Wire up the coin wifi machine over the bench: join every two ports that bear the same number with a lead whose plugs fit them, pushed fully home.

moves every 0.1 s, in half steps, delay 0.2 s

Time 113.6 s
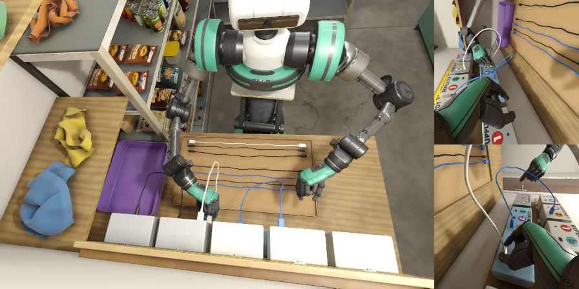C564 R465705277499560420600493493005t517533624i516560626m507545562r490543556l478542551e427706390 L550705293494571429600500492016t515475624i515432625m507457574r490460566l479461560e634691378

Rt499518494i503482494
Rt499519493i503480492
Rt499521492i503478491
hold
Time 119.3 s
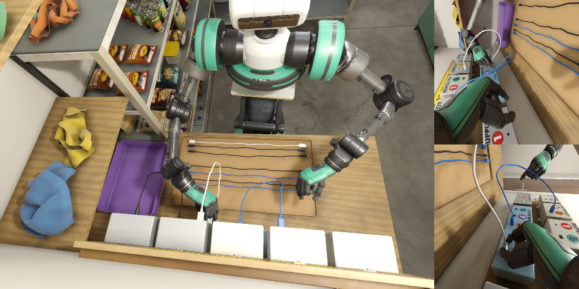C564 R464705275499560420600494494000t520541621i515566626m507545563r490543556l478542551e428705389 L550705293494570429600500492016t515475624i515432625m507457574r490460566l479461560e634691378

R504500498t498519491i505469487
Rt498520491i505471488
Rt498520492i505473489
Rt498520492
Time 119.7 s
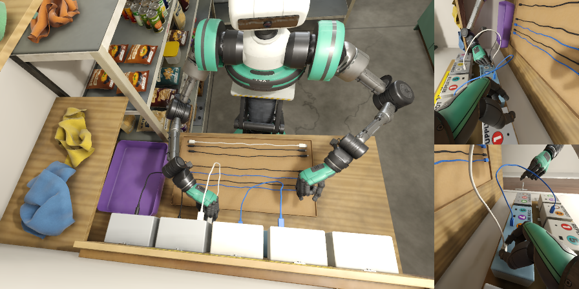C564 R465705275498560420600494493002t519537623i515563626m507545563r490543556l478542551e428705389 L550705293494571429600500492016t515475624i515432625m507457574r490460566l479461560e634691378

Ri505474490
Rt498516494i504477492
Rt497512496i503482494
Rt497508497i503485495
Rt497506498i502488496
Rt497505499i502490497
Rt497504499i501492498r500500501l500500501
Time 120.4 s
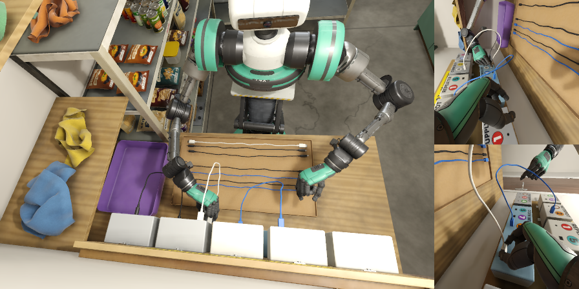C564 R465705275498560420600494493003t518536623i516562626m507545563r490543556l478542551e428705389 L550705293494571429600500492016t515475624i515432625m507457574r490460566l479461560e634691378

Rt497504499m500499502l500499501
Rt498504499i501493498m500499503r500499502l501499502
Rt498503499i501494498m500499503r500499503l501499502
Rt498502499i500496499r500499502
